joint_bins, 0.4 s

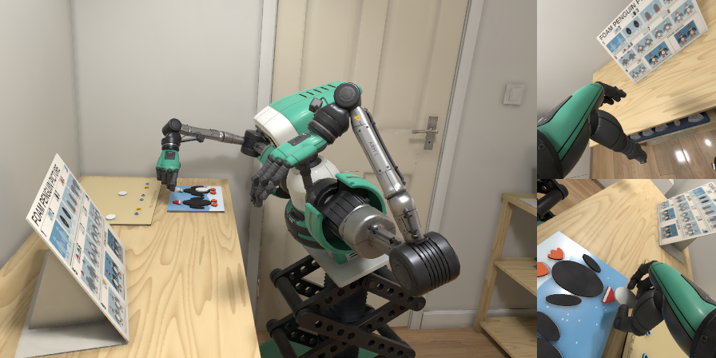R joints 94 92 -59 104 127 -85 -65, 468 -370 52, 1 0 -100, 19 98 0, 17, tips 17 25 106, 17 69 107, 7 45 63, -10 43 56, -22 42 51. L joints 158 90 -65 125 110 -115 40, 338 330 273, 1 0 -100, -100 1 -1, 96, tips 15 12 123, 21 -106 124, 4 -106 125, -13 -107 122, -28 -104 102. Torso joints 66. Base. Camera 648 1100 561, -32 -90 -29, -95 31 7

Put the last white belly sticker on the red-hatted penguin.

147 182 101 186 145 144 123 7 128 128 128 128 128 128 128 128 128 128 128 128 128 128 128 128 128 128 128 128 128 128 255 128 128 128 128 128 128 128 128 128 128 128 128 128 128 128 128 128 128 128
